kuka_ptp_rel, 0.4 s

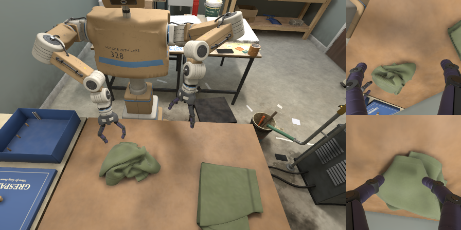R joints 104 -1 -126 91 -46 -8 70, 462 -45 883, 35 14 -93, -37 93 0, 66, tips 0 -41 146, 0 41 146. L joints 130 43 -125 110 -62 19 20, 413 284 1024, 14 -15 -98, 72 69 0, 126, tips 0 75 146, 0 -74 147. Torso joints 513. Base. Camera 936 232 1630, -66 2 -75, -2 100 4

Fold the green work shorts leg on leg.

R: PTP_REL {A1 -6.20, A2 -0.79, A3 0.77, A4 -5.76, A5 -0.05, A6 -2.30, A7 -4.37}
R: GRIP(70.7)
R: SET_thumb({thumb_x 0.0, thumb_y -2.3, thumb_z 0.1})
R: SET_index({index_x 0.0, index_y 1.4, index_z 0.2})
L: PTP_REL {A1 0.08, A2 -0.01, A3 0.02, A4 -0.02, A5 -0.06, A6 0.09, A7 -0.01}
